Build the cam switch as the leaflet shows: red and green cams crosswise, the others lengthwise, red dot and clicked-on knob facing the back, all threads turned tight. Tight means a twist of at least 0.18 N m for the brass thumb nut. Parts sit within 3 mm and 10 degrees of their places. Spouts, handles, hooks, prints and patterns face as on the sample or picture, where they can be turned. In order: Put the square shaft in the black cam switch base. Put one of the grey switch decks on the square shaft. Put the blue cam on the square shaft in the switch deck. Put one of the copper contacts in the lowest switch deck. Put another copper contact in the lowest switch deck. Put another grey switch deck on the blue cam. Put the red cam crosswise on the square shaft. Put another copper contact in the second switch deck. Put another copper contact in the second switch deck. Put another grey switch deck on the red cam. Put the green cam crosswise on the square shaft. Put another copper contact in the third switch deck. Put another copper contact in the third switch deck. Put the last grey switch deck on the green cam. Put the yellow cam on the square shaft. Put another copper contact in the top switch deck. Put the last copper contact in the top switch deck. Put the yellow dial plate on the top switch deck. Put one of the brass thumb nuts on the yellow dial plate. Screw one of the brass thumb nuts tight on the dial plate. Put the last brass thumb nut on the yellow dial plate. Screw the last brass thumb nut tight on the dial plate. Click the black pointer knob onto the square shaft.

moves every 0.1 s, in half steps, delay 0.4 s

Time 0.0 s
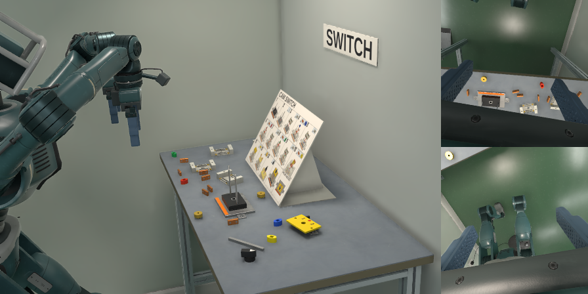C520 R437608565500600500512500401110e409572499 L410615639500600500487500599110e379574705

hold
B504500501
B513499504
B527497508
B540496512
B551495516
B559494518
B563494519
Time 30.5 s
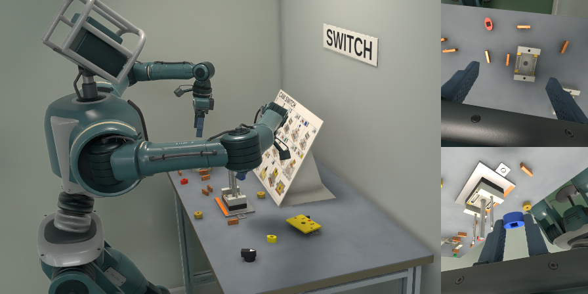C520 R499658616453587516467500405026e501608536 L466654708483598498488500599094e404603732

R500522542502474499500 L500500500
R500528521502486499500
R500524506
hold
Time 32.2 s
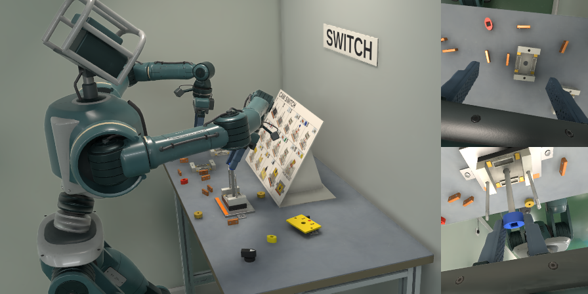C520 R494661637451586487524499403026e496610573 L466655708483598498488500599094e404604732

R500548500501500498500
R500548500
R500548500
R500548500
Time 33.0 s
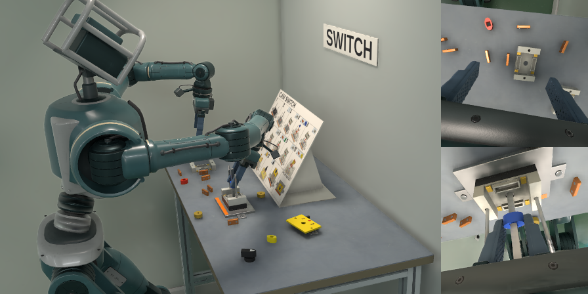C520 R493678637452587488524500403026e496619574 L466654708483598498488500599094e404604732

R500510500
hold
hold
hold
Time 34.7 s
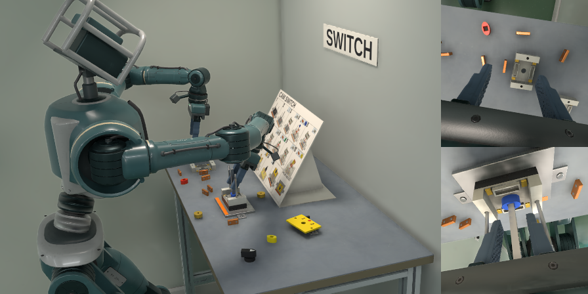C520 R494678637452587488524500403033e496619573 L462660708483599497484500599062e400606733

R468458416504500486500 L483550499
R460468397505500482500 L496528501
R455474386504500480500
R452474385504500480500
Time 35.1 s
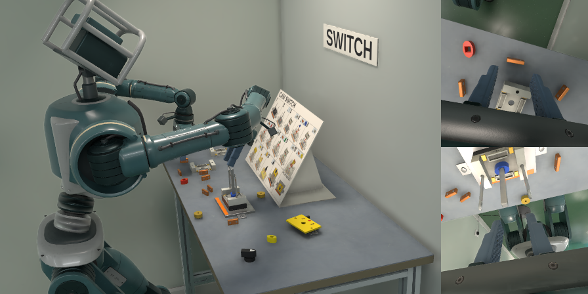C520 R492656633454588488524500403033e498607569 L448680708484599495468500595046e386614733

R451472381504500480500e480466374
R455474388504500480500e471468383
R461478401505500482500e467478397
R470482423502500487500e469486420
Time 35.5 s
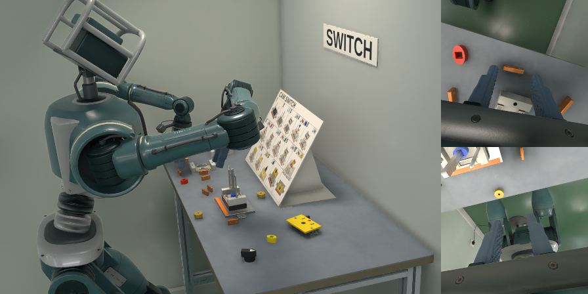C520 R483649612467594491524500403033e500599545 L447685708484599494467500594046e385615732

R480488448500500492500
R489494472499498496500
R496498489 L500500500
hold
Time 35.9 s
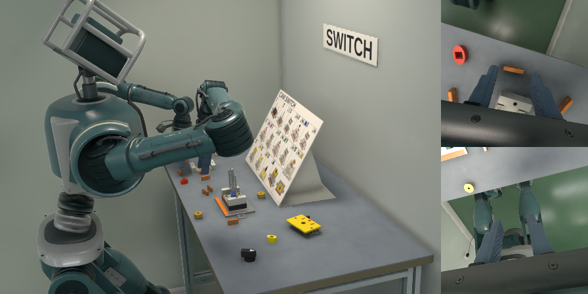C520 R474644590481598496524500403033e495593521 L447685708484599494467500594046e385615732

hold
hold
L500512500
L499522498500498500500
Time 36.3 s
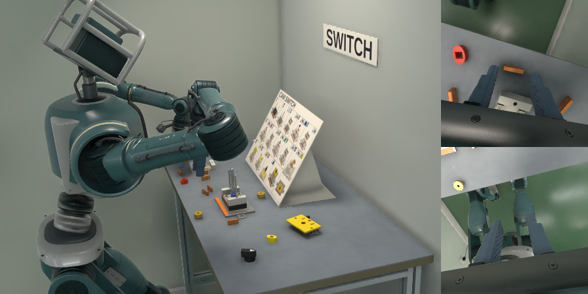C520 R472643584484599495525499403033e492592513 L447685708484599494467500594046e385615732

L499530498
L499530498
L500524500
L501514502
L500506500
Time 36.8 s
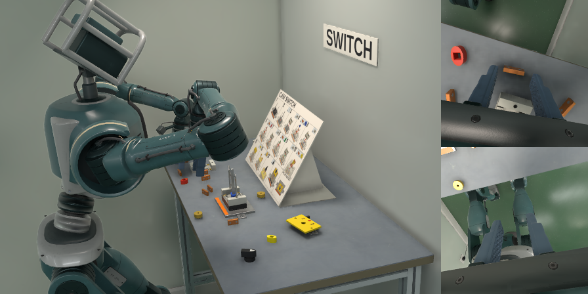C520 R472643584483598495525499403033e492592513 L447687708484599494467500594046e386615733

hold
hold
hold
hold
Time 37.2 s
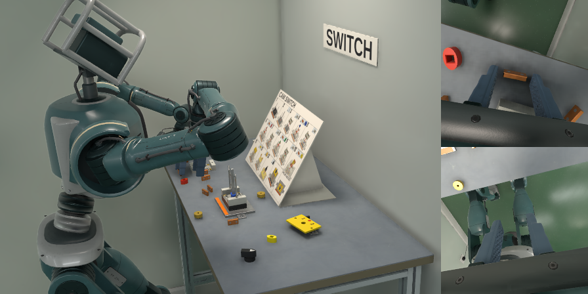C520 R472643584483598495525499403033e492592513 L447692708485599494466500594046e387615733

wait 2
L500500500500500500460
L500500500500500500460
L500500500500500500460
hold
L500498500
L500486500
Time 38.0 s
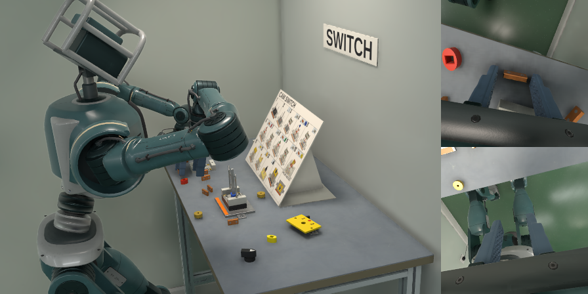C520 R472643584483598495525499403033e492592513 L447692708485599494466500594045e387615733

L502470499
L505446496
L515426489
L537422472e538478501
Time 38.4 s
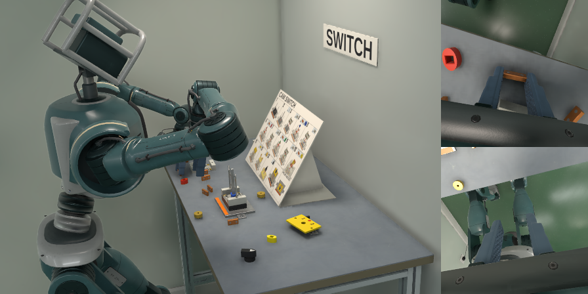C520 R472643584483598495525499403033e492592513 L447692708485599494466500594031e387615733

L561430454498502501500e574462503
R500500500 L580438440499504502500
L590438431500504500500
L595440427
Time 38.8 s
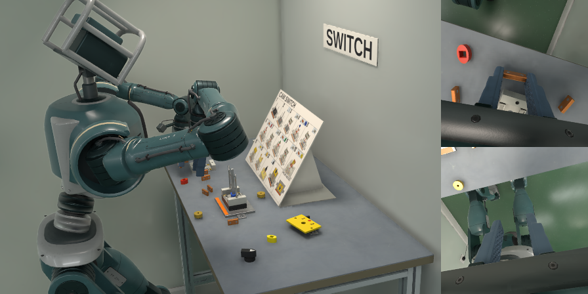C520 R472643585483598495525499403033e492592513 L448682707485599494466500594031e386615733

L596440425499502498500
L593446419498504501500
L588450412e607458446
L578462401500504500500e602462437
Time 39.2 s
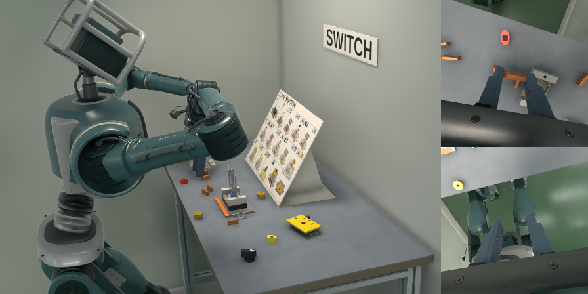C520 R472643585483598495525499403033e492592513 L463668696484599495468500595031e405606732

L567472390e593472434
L554486381499504498500e589480427
L545496380
L537502388
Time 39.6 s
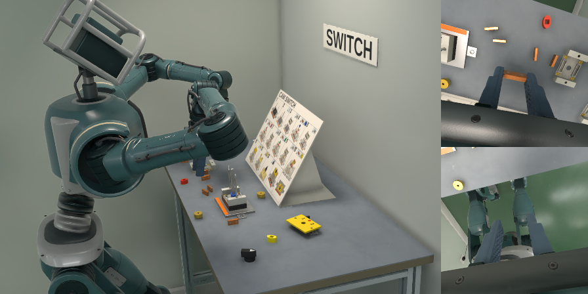C520 R472643585484599495525499403033e492592514 L482656679483598495470500595031e429597723

L530508405500502500500
L520526435
L511546461
L506566486e515526489
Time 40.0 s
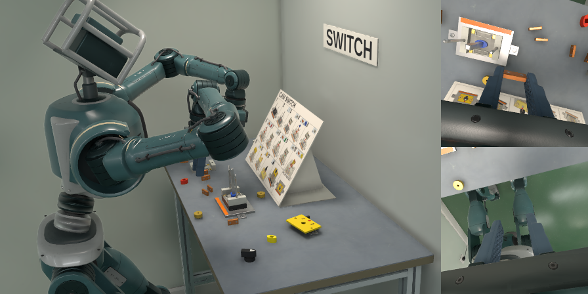C520 R472643585484599495525499403033e492592514 L493652658483599496472499596031e448592708

L503576497e510528497
L500580500
L498578501
L500562500
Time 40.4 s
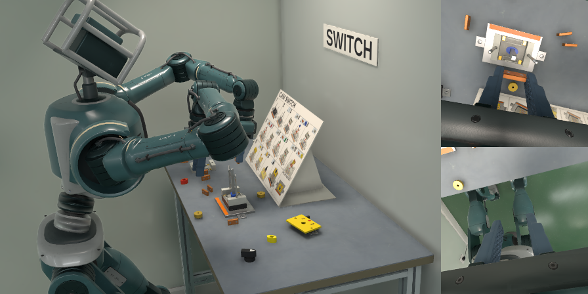C520 R472643584483599495525499403033e492592513 L499657640483599496473499596031e458595697

L500540500
L500520500
hold
hold
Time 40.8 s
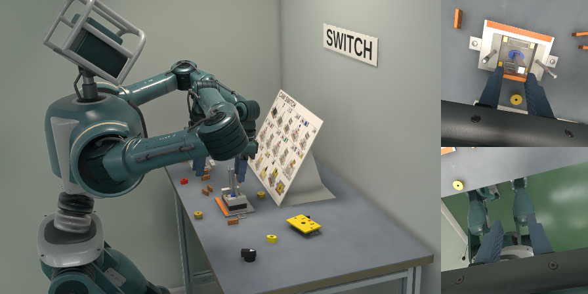C520 R472643585483598495525499403033e492592513 L499673640483599496473499596031e460602696

hold
hold
L501504502498500499500
L501508502
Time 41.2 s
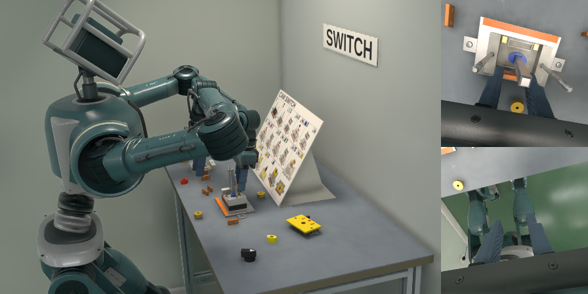C520 R472643585483599495525499403033e492592513 L499679640484599496473499596031e461605696

L501514502499502498500
L500518500
L500518500
L500516500
L500512500
L500510500
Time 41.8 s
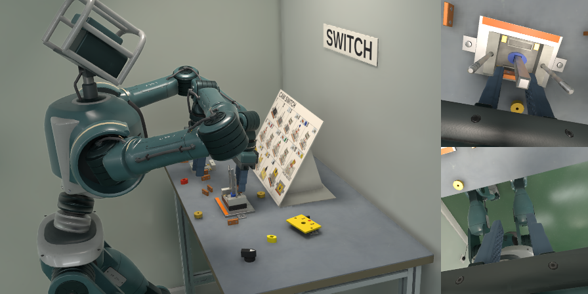C520 R472643585483598495525499403033e492592513 L500680640484599495474500596031e461606697

hold
L500502500
hold
hold
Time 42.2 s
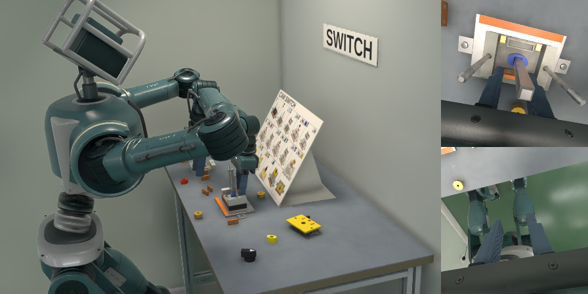C520 R472643585483598495525499403033e492592513 L500684640485599496474500597031e461608696

L500500500500500500510
L500500500500500500503
L500494500
L500482500e498486501
L500458500e496474501
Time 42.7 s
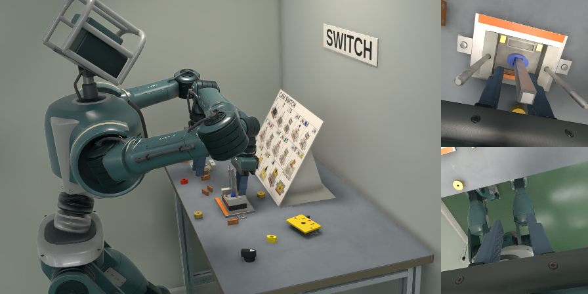C520 R472643585483598495525499403033e492592513 L500685640485599496474500597031e461608696

L500434500e491462505
L500412500e487454506
L501398502e487452504
L499402511500504500512e483456507
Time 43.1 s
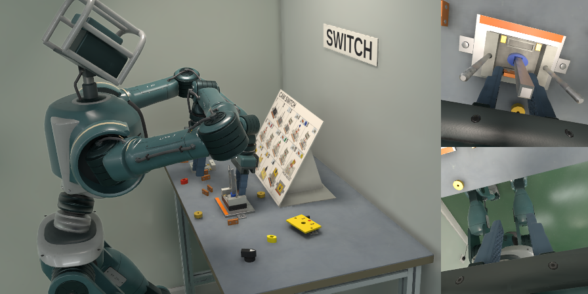C520 R472643585483598495525499403033e492592513 L500682640485599496474500597034e461607696

L499424525500512500500e483466512
L501452550500526500500
L501476577500540500500
L496494597500552500500
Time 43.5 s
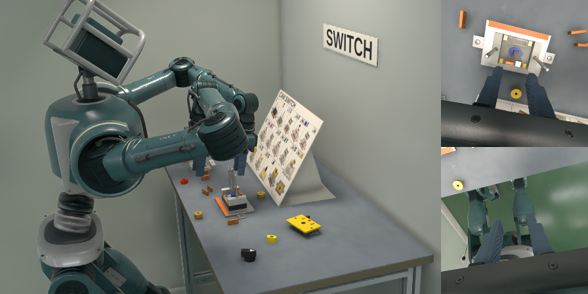C520 R472643584483598495525499403033e492592513 L499663640485599496474500597034e459598697

L488508610501562502500e456512553
L474522608501566502500e450514555
L456538601502568499500e441522560
L441550587502568499500e433526560
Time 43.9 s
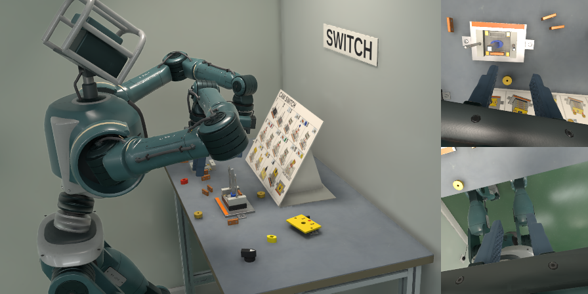C520 R472643584483598495525499403033e492592513 L499654652485599499496501600046e454594702

L427560577502568499500e424528559
L420566568501566502500e422530553
L421566564501564502500
L432564556500556500500
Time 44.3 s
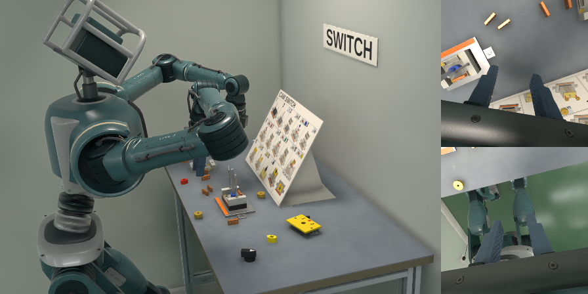C520 R472643585483598495525499403033e492592513 L492660674486599506542500591046e443598714

L448564543502544499500
L468554524502528499500
L485542511
L495526504500504500500
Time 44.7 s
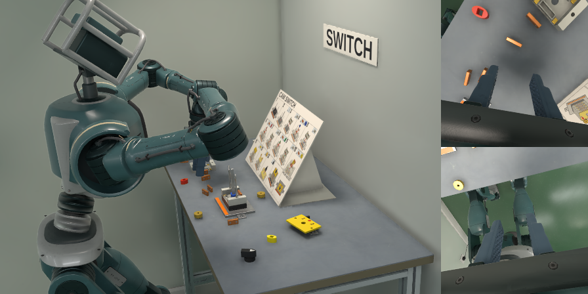C520 R472643585483598495525499403033e492592513 L477673688490599513579500562046e427604726

hold
hold
hold
L502510499
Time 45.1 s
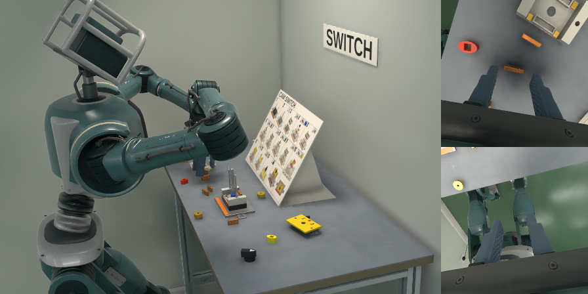C520 R472643584483598495525499403033e492592513 L471684693493599515588499548046e418609730

L502522501501500502500
L501532502
L500532500
L500524500
L500512500
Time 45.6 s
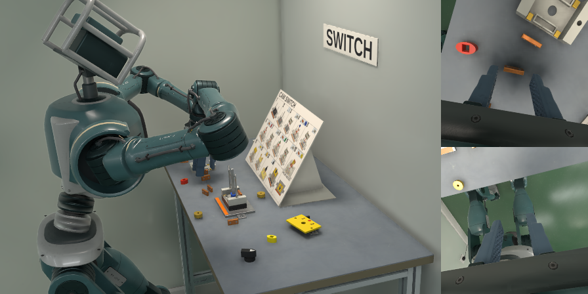C520 R472643585483598495525499403033e492592513 L471685693493599515588499547046e419610730

L500506500
hold
hold
hold
